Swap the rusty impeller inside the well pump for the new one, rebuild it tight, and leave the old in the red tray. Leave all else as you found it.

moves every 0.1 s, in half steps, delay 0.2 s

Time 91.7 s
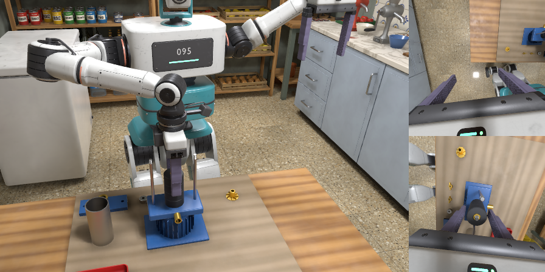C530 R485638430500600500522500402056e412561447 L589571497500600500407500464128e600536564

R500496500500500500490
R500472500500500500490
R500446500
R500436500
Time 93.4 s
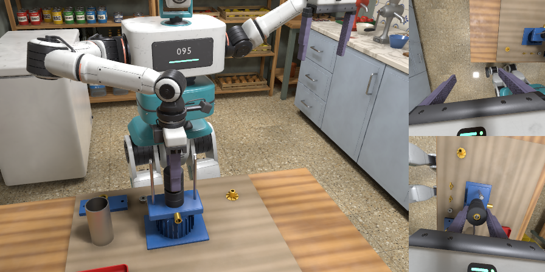C530 R485637430500600500522500402051e412560447 L589571497500600500407500464128e600535564

hold
R499504502
R500524500
R500540500
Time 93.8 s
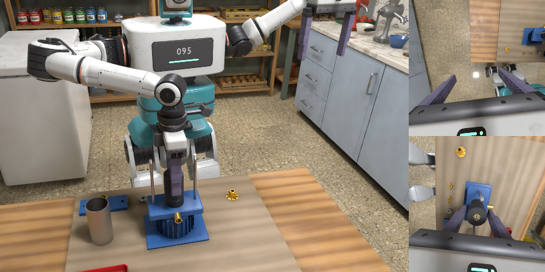C530 R485638430500600500522500402064e412561447 L589571497500600500407500464128e600535564

R500530500
R500510500
hold
R500500500500500500460
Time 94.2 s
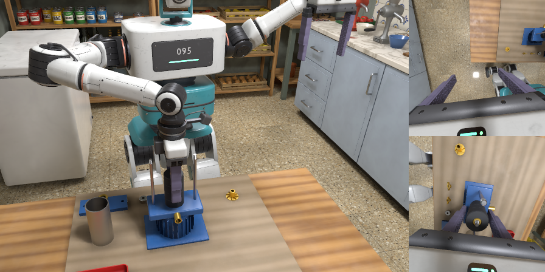C530 R485644430500600500522500402064e413564446 L589571497500600500407500464128e600535564

R500500500500500500460
R500500500500500500460
hold
R500498500500500500490
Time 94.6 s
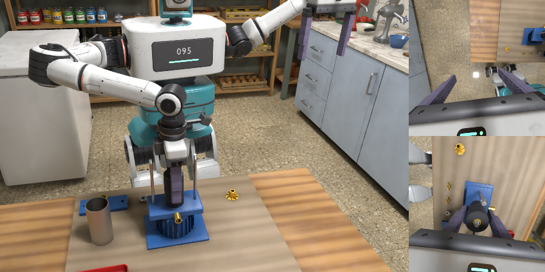C530 R485645430500600500522500402054e412564446 L589571497500600500407500464128e600535564

R500498500500500500490
R500494500500500500490
R500472500
R500448500
R500436500
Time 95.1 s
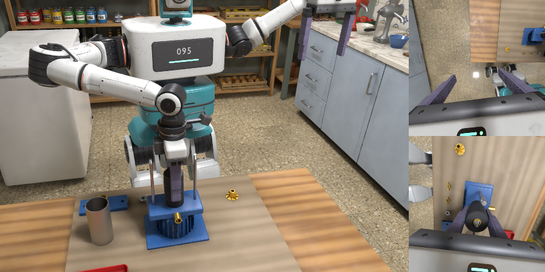C530 R485644430500600500522500402051e412563446 L589571497500600500407500464128e600535564

R500438500
R500462500
R500488500
hold
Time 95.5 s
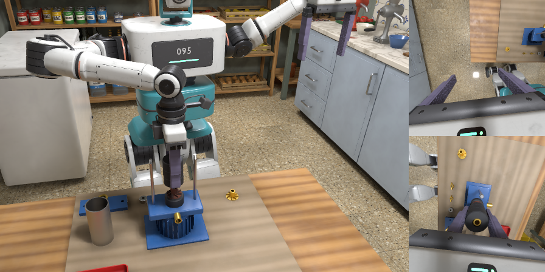C530 R484632430500600500522500402051e412558447 L589571497500600500407500464128e600535564

hold
hold
R500480500
R500462500e501478507
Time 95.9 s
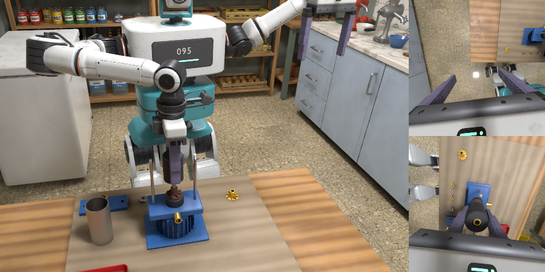C530 R484630430500600500522500402051e412558448 L589571497500600500407500464128e600535564

R500448500e500472509
R503442504e503474508
R511434519e509470509
R520432539e516464513
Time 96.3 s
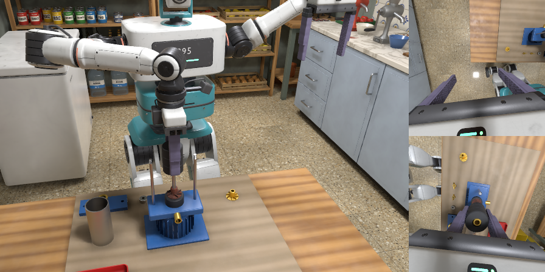C530 R485622430500600500522500402051e412554449 L589571497500600500407500464128e600535564

R533452564
R541484579
R540530572
R532566557
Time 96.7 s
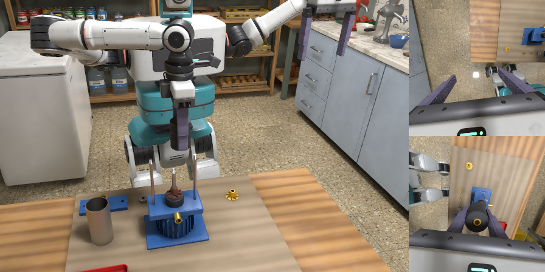C530 R490610440500600499522499402051e415547451 L589571497500600500407500464128e600535564

R524586546
R521590542
R521592542e530530490
R522592540e533528492
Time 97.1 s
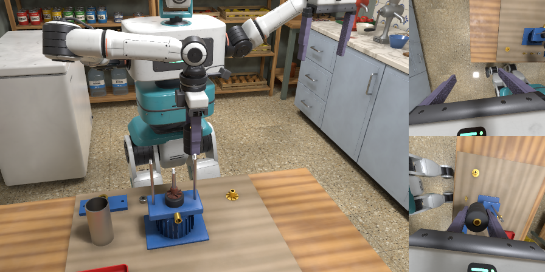C530 R497625452499600500522500402051e422550449 L589571497500600500407500464128e600535564

R522590540
R522590540
R520590539
R520590537
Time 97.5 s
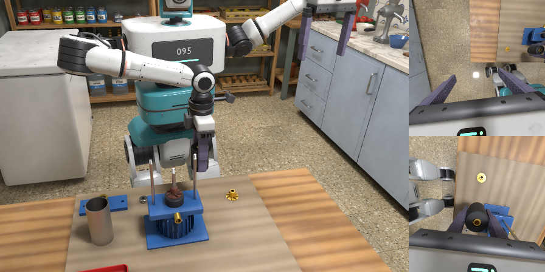C530 R502646461499600500522500402051e430557447 L589571497500600500407500464128e600535564

R516590530
R510588521
R504572509
R503548504
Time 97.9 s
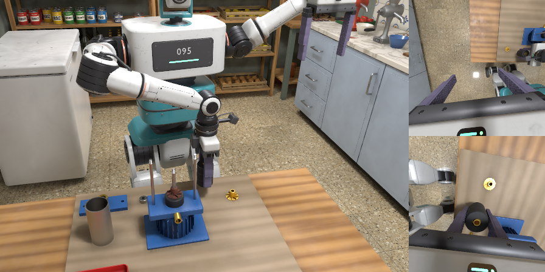C530 R506666469499600500522500402051e440568447 L589571497500600500407500464128e600535564

R501522498
R500506500
hold
R500498500
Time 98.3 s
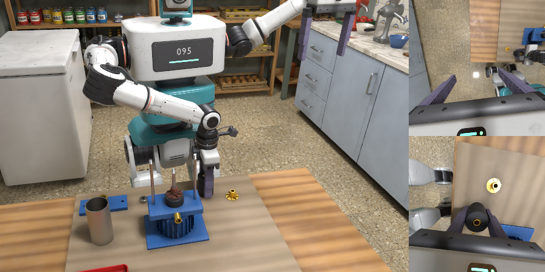C530 R506675469500600500522500402051e443575447 L589571497500600500407500464128e600535564

R500500500500500500511
hold
hold
hold
R498496499
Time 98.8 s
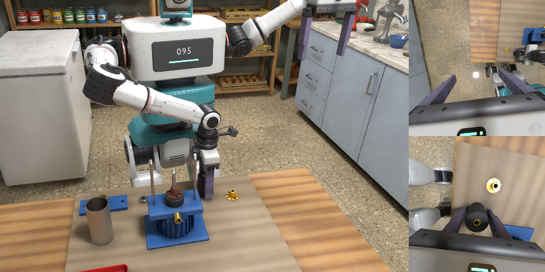C530 R507675469500600500522500402062e443575447 L589571497500600500407500464128e600535564

R498474499e496478500
R500450500
R500436500
R500432500
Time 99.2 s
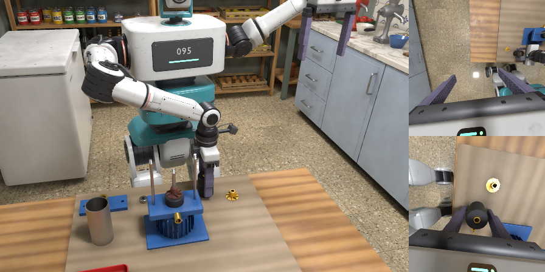C530 R506671469500600500522500402062e442573447 L589571497500600500407500464128e600535564

R500428500
R500426500502500501474
R496422491
R489416481
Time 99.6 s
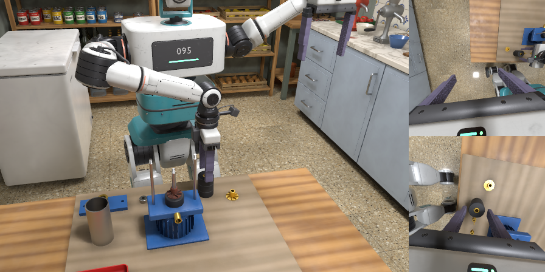C530 R507656469500600500522500402062e439565447 L589571497500600500407500464128e600535564

R481418466
R476422454
R474424449500502500500e453464508
R473424448
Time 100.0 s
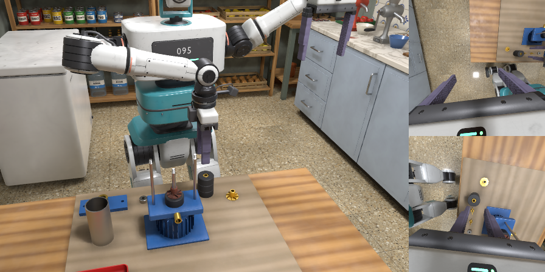C530 R503638464500600500522500402036e433557448 L589571497500600500407500464128e600535564

R472422450
R473424448
R470432444
R468442439
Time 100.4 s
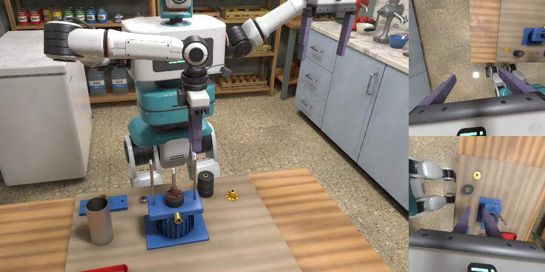C530 R497621453501600500521500402036e423550450 L589571497500600500407500464128e600535564

R462470429
R458504423
R464542435
R477568452
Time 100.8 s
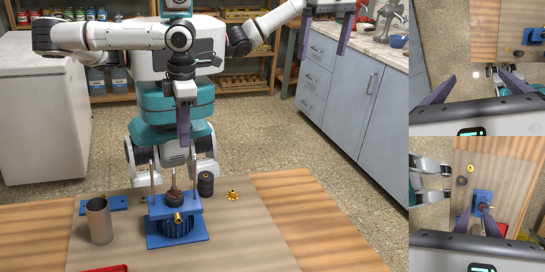C530 R489611438501600501521500402036e416548451 L589571497500600500407500464128e600535564

R489586477e492532489
R496594494
R500588500
R500574500
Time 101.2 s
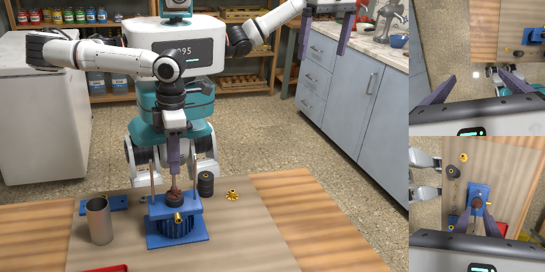C530 R485627430500600501521501402036e412555448 L589571497500600500407500464128e600535564

R500552500
R500532500
R500514500
hold
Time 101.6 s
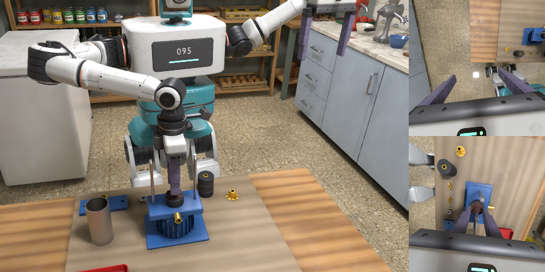C530 R485641430500600500521500402036e412562446 L589571497500600500407500464128e600535564

R500500500
R500500500500500500464
hold
hold
hold
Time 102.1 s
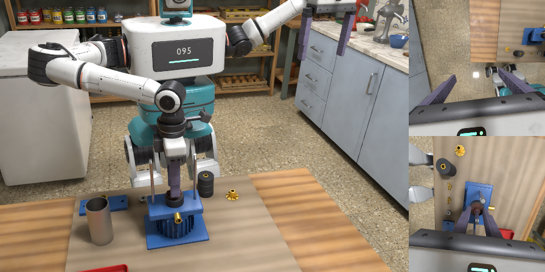C530 R484643430500600500521500402036e412563446 L589571497500600500407500464128e600535564

hold
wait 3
R500468500
R500436500
R500418500
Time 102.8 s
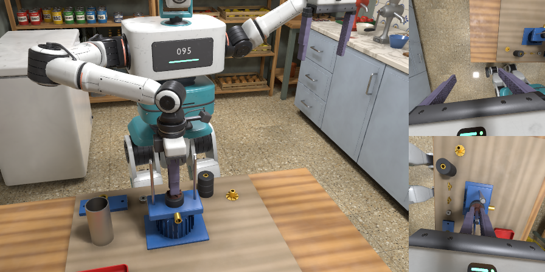C530 R484643430500600500521500402017e412563446 L589571497500600500407500464128e600535564

R500414500e501458512
R502412501
R499414497
R483426480
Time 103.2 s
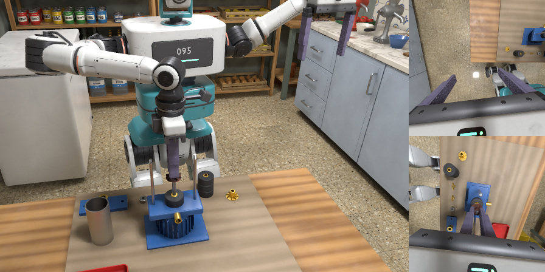C530 R484626430500600500521500402017e411556448 L589571497500600500407500464128e600535564

R466444460
R451484442
R446522434
R446552434
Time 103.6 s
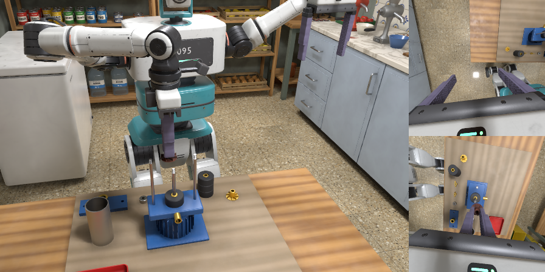C530 R481610426500600500521500402017e410550450 L589571497500600500407500464128e600535564

R450564439
R453570443
R453570443e484528496
R453568443
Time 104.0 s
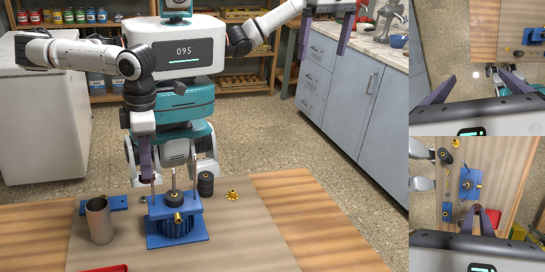C530 R469619412500600501521501402017e404557449 L589571497500600500407500464128e600535564

R453568443
R455568443
R455568443
R453568443
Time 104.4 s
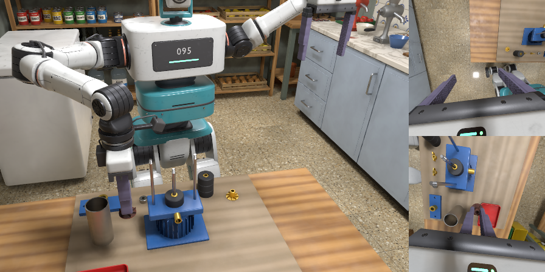C530 R458635399500600501521501402017e402564448 L589571497500600500407500464128e600535564

R455566443
R462556452
R471542465
R485522481
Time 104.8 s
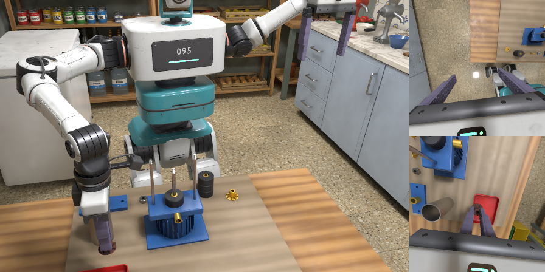C530 R448650387500600501521501402017e404573447 L589571497500600500407500464128e600535564

R495506493
hold
hold
R498526499
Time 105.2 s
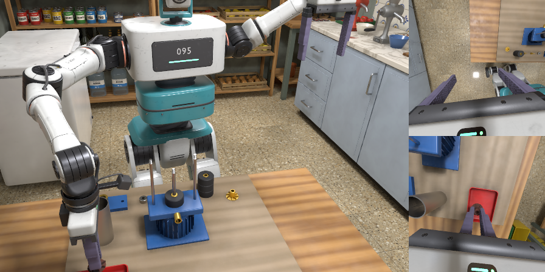C530 R444656382500600500521500402017e406576446 L589571497500600500407500464128e600535564

R496554498
R498570499
R500568500498498499500
R500550500
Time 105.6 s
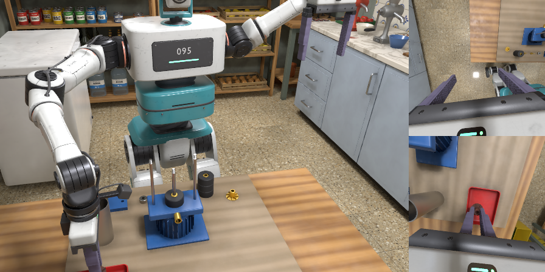C530 R443663382500600501521501402017e407579446 L589571497500600500407500464128e600535564

R500530500
R500514500
hold
hold
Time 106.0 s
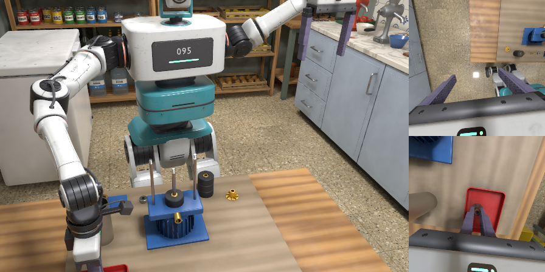C530 R443673382500600500522500403017e408585446 L589571497500600500407500464128e600535564

R500502500500500500511
hold
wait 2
R500496500
R500476500
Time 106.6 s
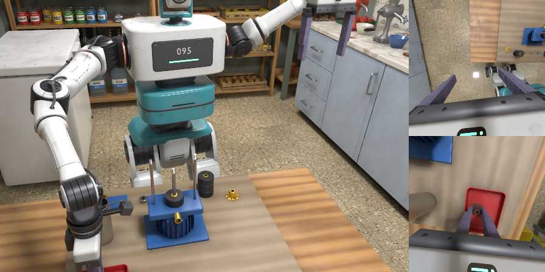C530 R443673382500600500522500403028e409585446 L589571497500600500407500464128e600535564

R500454500
R500440500
R503432504502500501508
R514424516
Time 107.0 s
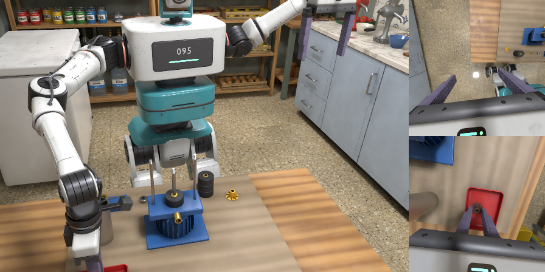C530 R443668382500600500522500402028e407583446 L589571497500600500407500464128e600535564

R531420531e486448506
R549426549e485452508
R562438563e489464508
R565444566e496464507
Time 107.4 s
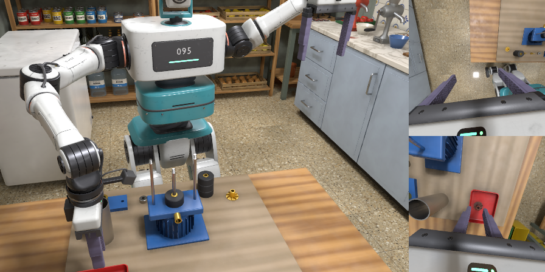C530 R447652385500600500522500402036e404574446 L589571497500600500407500464128e600535564

R567444567
R569444568
R568444570
R566444569
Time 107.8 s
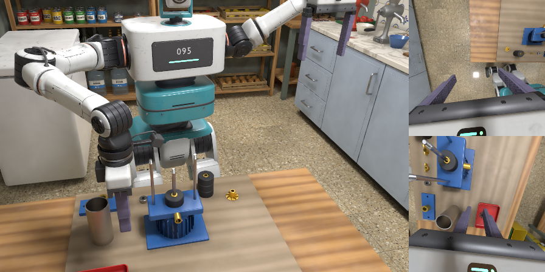C530 R461639399500600500522500402036e404565448 L589571497500600500407500464128e600535564

R567444567
R569444568
R569444568
R569448568
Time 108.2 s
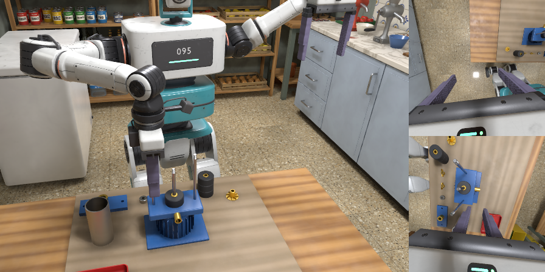C530 R476626414500600500522500402036e409559448 L589571497500600500407500464128e600535564

R569452568e551464510
R571464572
R576476576
R576496576
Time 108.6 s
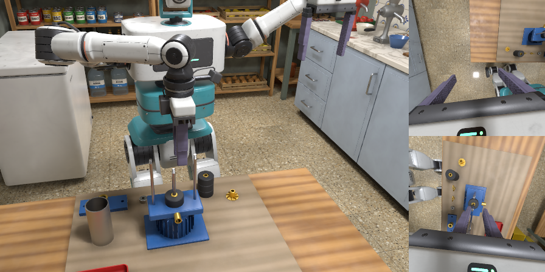C530 R491615429500600500522500402036e419551449 L589571497500600500407500464128e600535564

R572518575
R563550566
R553574554
R542590541
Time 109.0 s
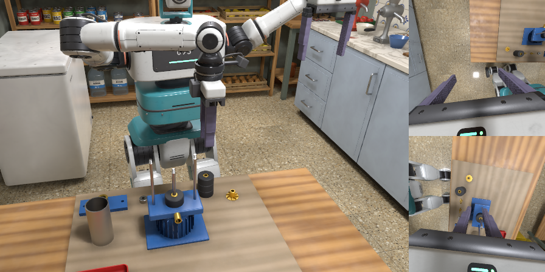C530 R508613446499600500522500402036e433548451 L589571497500600500407500464128e600535564

R535598533e539536498
R533600532
R533600532
R533600532
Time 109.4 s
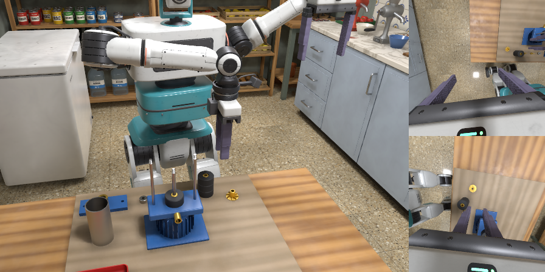C530 R518632455499600500522501402036e444555451 L589571497500600500407500464128e600535564

R532598530
R527584527
R520566522
R512536511
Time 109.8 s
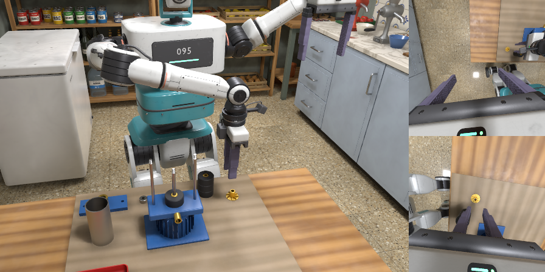C530 R525654462499600501522501402036e454567452 L589571497500600500407500464128e600535564

hold
R500500500
hold
hold
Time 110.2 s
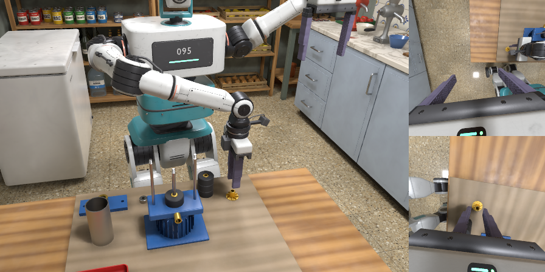C530 R528663465500600500522501402036e458572453 L589571497500600500407500464128e600535564

hold
R499528497
R499554497
R498552499500502500500
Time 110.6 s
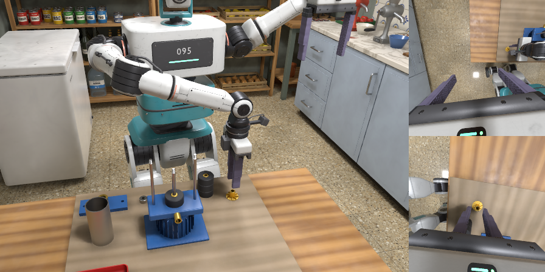C530 R528664465500600500522500402036e458572453 L589571497500600500407500464128e600535564

R501536498
R500518500
hold
R500500500
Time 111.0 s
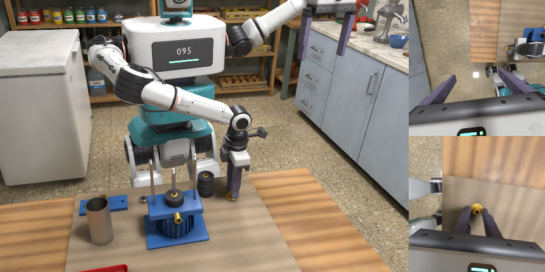C530 R528674465500600500521500402036e459578453 L589571497500600500407500464128e600535564

R500500500500500500464
hold
hold
hold
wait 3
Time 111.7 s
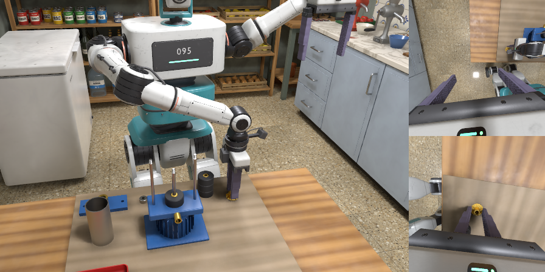C530 R528674465500600500521500402021e459578453 L589571497500600500407500464128e600535564

hold
R500484500
R498464499
R490434493
R480410486
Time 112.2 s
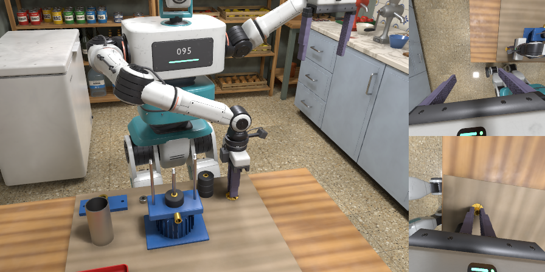C530 R528673465500600500521500402017e459577453 L589571497500600500407500464128e600535564

R471400474e461438489
R463400468
R457402465
R457404465
